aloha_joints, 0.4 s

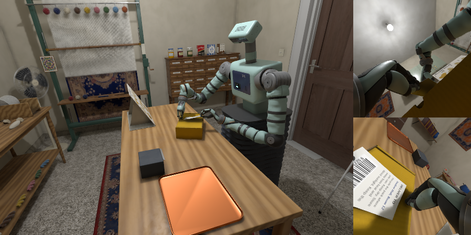R joints 38 25 -21 111 73 -104 32, 491 -89 93, 1 0 -100, 70 72 1, 0, tips 11 39 103, 17 37 104, 4 41 104. L joints 12 20 -64 112 -93 -58 122, 366 -37 115, 90 -38 -21, -19 8 -98, 0, tips 13 -31 104, 18 -39 104, 4 -44 105. Torso joints 217. Base. Camera 788 1000 576, -22 -90 -39, -96 26 -6
[0.205, 0.353, -1.126, 1.949, -1.630, -1.011, 2.135, 0.00, 0.013, -0.031, 0.104, 0.018, -0.039, 0.104, 0.004, -0.044, 0.105, 0.666, 0.444, -0.370, 1.946, 1.281, -1.811, 0.567, 0.00, 0.011, 0.039, 0.103, 0.017, 0.037, 0.104, 0.004, 0.041, 0.104, 0.217, 0.000, 0.000, 0.000]

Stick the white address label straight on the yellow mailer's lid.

[0.211, 0.344, -1.113, 1.978, -1.602, -0.983, 2.080, 0.00, 0.014, -0.038, 0.102, 0.018, -0.037, 0.103, 0.004, -0.042, 0.104, 0.662, 0.444, -0.370, 1.939, 1.278, -1.805, 0.558, 0.00, 0.015, 0.055, 0.095, 0.017, 0.029, 0.099, 0.004, 0.036, 0.102, 0.216, 0.000, 0.000, 0.000]
